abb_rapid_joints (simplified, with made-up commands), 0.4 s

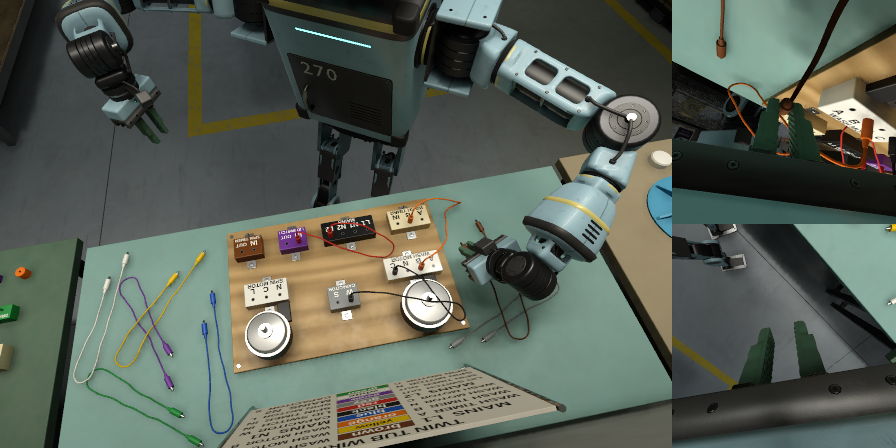R joints 115 73 -93 117 -75 91 -46, 379 -338 239, 0 15 -99, 100 1 0, 23. L joints 100 76 -114 93 125 -87 -113, 302 414 72, -46 -47 -75, 82 -56 -15, 12. Torso joints 502. Base. Camera 763 323 916, -42 -23 -88, -41 91 -5
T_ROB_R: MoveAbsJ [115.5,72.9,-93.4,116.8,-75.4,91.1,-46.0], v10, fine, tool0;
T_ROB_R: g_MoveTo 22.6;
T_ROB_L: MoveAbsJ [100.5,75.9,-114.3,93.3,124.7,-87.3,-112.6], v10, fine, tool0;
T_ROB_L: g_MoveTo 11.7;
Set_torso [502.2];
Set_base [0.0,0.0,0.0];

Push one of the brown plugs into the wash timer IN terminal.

T_ROB_R: MoveAbsJ [115.3,72.8,-93.5,116.7,-75.5,91.0,-46.1], v10, fine, tool0;
T_ROB_L: MoveAbsJ [115.9,73.5,-114.9,110.7,110.8,-96.0,-69.9], v200, fine, tool0;
T_ROB_L: g_MoveTo 0.0;
